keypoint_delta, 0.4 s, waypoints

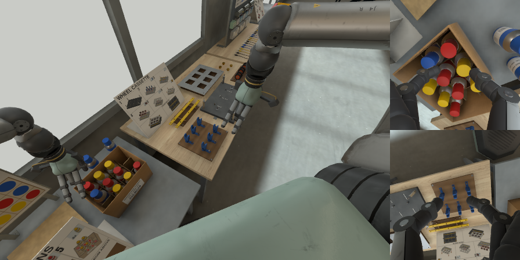R 187 427 404, 0 100 0, -65 0 -76, 37, tips 0 -28 145, 23 102 129, 0 26 147, -23 100 132. L -464 600 224, 6 99 -10, -32 11 94, 46, tips 0 32 145, 23 -102 129, 0 -31 147, -23 -101 130. Base. Camera 801, 0 79 61, 100 0 0

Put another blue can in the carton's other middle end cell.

R500500500498500496503500503t500500500i500500500m500500500r500503497 L478501518469500486547501537t500500500i500500500m500500500r500498499 B500500500
